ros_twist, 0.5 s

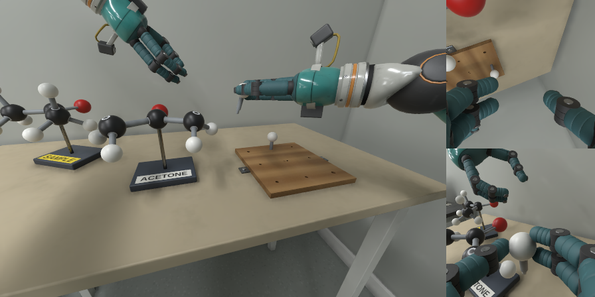R 541 -30 1004, 50 86 -7, 86 -51 -8, 19, tips 0 -18 145, 12 17 146, -12 18 146. L 614 122 1046, 42 -61 -68, 90 17 40, 44, tips 0 31 145, 12 -30 147, -12 -29 147. Base. Head 2 24. Camera 198 3 1031, 91 3 -40, 4 -100 0

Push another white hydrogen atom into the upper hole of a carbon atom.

right_twist: {linear: {x: -0.081, y: 0.116, z: 0.039}, angular: {x: 0.16, y: -0.07, z: 0.26}}
right_gripper: {position: 0.004}
right_thumb: {thumb_x: 0.000, thumb_y: 0.000, thumb_z: 0.000}
right_index: {index_x: 0.000, index_y: 0.000, index_z: 0.000}
right_middle: {middle_x: 0.000, middle_y: 0.000, middle_z: 0.000}
left_twist: {linear: {x: 0.000, y: 0.000, z: 0.000}, angular: {x: 0.00, y: 0.00, z: 0.00}}
left_gripper: {position: 0.044}
left_thumb: {thumb_x: 0.000, thumb_y: 0.000, thumb_z: 0.000}
left_index: {index_x: 0.000, index_y: 0.000, index_z: 0.000}
left_middle: {middle_x: 0.000, middle_y: 0.000, middle_z: 0.000}
cmd_vel: {linear: {x: 0.000, y: 0.000}, angular: {z: 0.000}}
head: {pan: 0.00, tilt: 0.00}
